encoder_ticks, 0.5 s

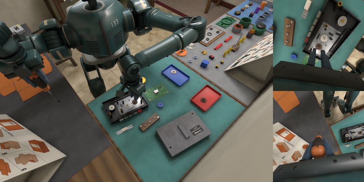R joints 133 70 -91 121 -54 116 -123, 291 -295 250, -3 0 -100, -3 100 0, 32. L joints 103 22 -97 108 -80 84 16, 386 32 68, 1 0 -100, -93 -36 0, 17. Torso joints 264. Base. Camera 756 -77 676, -53 18 -83, 39 92 -5
3556,2844,1011,3420,1434,3363,652,32,3217,2301,945,3278,1141,3009,2230,17,264,0,0,2048

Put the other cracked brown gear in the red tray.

3557,2844,1011,3420,1434,3363,652,1,3174,2297,911,3283,1087,2972,2238,17,264,0,0,2048
